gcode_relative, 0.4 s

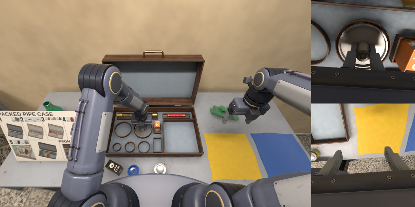R 352 -334 302, 0 0 -100, 0 -100 0, 87. L 462 76 33, 0 0 -100, -1 -100 0, 24. Base. Head 0 52. Camera 48 -1 800, 62 0 -78, 0 -100 0

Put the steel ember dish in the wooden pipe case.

T2 G91 G1 X-0.2 Y-0.5 Z1.5 A0.0 B0.0 C0.0 S36.4
